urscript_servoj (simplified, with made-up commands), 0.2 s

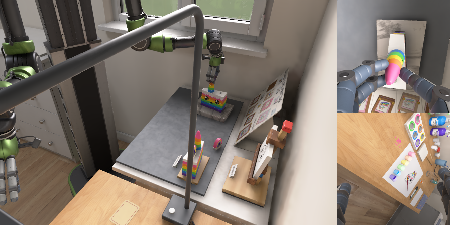R joints 17 6 101 -8 -106 -12, 565 -386 296, 62 -19 -76, 77 -1 64, 126, tips 0 -75 146, 12 74 147, -12 74 147. L joints 54 0 95 -28 -77 -120, 290 571 200, 5 -11 -99, -37 92 -12, 12, tips 0 16 145, 12 -16 145, -12 -11 143. Torso joints 823. Base. Camera 1114 -273 835, -67 45 -59, 56 83 0
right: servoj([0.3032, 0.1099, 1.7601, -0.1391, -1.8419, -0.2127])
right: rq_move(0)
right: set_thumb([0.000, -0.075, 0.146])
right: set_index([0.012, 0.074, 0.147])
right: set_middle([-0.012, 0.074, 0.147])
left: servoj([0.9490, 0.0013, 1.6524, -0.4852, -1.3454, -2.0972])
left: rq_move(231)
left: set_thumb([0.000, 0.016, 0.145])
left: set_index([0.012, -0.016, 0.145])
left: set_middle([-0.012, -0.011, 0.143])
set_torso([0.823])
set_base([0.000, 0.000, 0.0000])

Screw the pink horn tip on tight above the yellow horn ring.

right: servoj([0.3029, 0.1082, 1.7651, -0.1392, -1.8445, -0.2129])
left: servoj([0.9695, -0.0957, 1.7220, -0.3138, -1.0253, -2.6044])
left: rq_move(255)
left: set_thumb([0.000, 0.002, 0.139])
left: set_index([0.012, -0.003, 0.140])
left: set_middle([-0.012, -0.008, 0.144])
set_base([0.000, 0.000, -0.0004])
